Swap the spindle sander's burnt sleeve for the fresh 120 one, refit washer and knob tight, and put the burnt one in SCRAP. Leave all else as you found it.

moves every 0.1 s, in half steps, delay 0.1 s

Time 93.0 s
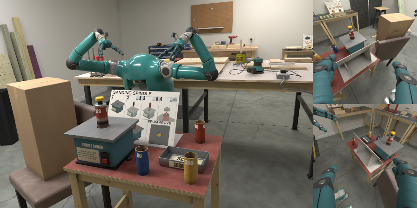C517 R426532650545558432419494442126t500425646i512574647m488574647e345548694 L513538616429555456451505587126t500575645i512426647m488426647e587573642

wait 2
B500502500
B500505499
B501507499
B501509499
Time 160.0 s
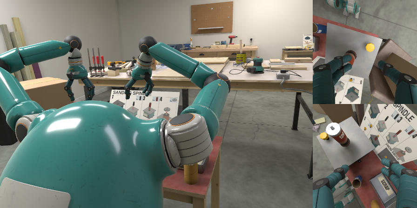C517 R474564505472588537580500560076t500453646i512546647m488546647e549551456 L413567511500600500401500516062t500540646i512461647m488461647e350526470

L577504532
L563516525
L541528518
L521534510
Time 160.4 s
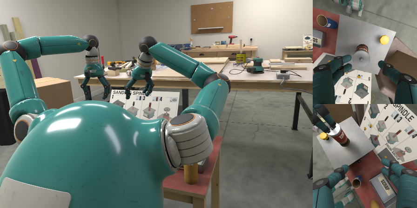C517 R474564505472588537580500560076t500453646i512546647m488546647e549551456 L428569517499600500401499516062t500540646i512461647m488461647e368513472

L508538504
L500534500
L498524501
L498514501
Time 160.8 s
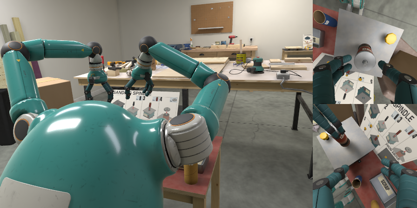C517 R474564505472588537580500560076t500453646i512546647m488546647e549551456 L430576518500600500401500516062t500540646i512461647m488461647e370514474

L500506500
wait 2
Lt500495500i500505500m500505500
hold
Lt500495500i500505500m500505500
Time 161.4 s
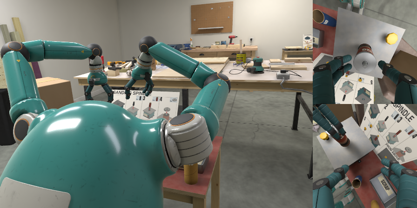C517 R474564505472588537580500560076t500453646i512546647m488546647e549551456 L430577518500600500401500516062t500540646i512461647m488461647e370514474

Lt500495500i500505500m500505500
Lt500495500i500505500m500505500
Lt500499500i500505500m500505500
Lt500498500i500501500m500502500
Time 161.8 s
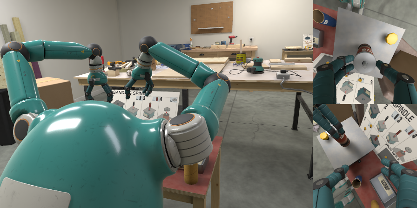C517 R474564505472588537580500560076t500453646i512546647m488546647e549551456 L430577518500600500401500516049t500534646i512468647m488468647e369514474

Lt500492498i500505499m500505499
Lt500486497i500508498m500508498
Lt500485497i500510498m500510498
Lt500485497i500511498m500511498
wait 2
R494500502 L500492500
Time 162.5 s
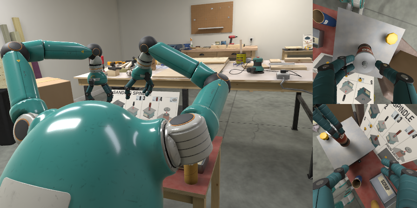C517 R474564505472588537580500560076t500453646i512546647m488546647e549551456 L430577518500600500401500516046t500532645i512469647m488469647e369514474

R485502503 L500482500
R471502503 L498470504502500499500
R460504505 L495464511503500498500
R442504508 L485470525507500493500e483510500
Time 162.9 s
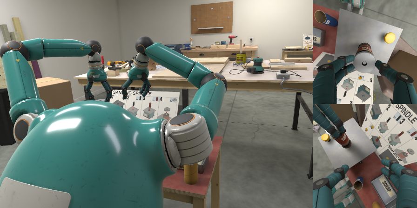C517 R470565505472588537580500560076t500453646i512546647m488546647e547550457 L429573519500600501401500516046t500532645i512468647m488469647e370513474

R430504511 L478478542514500488500e468520503
R421506512 L469490557519500485500
R420508511 L463496566522500483500
R423508511 L461500570522500483500
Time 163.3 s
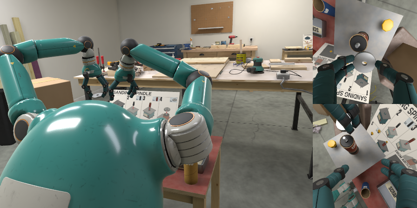C517 R454566508472589537580500560076t500453646i512546647m488546647e535548461 L424569529510599512402508516046t500532645i512468647m488469647e364517473

R427508514 L462498569522500483500
R437512514 L467500561520500484500
R447518512 L472500551517500486500
R462520512e470498501 L482500537512500489500
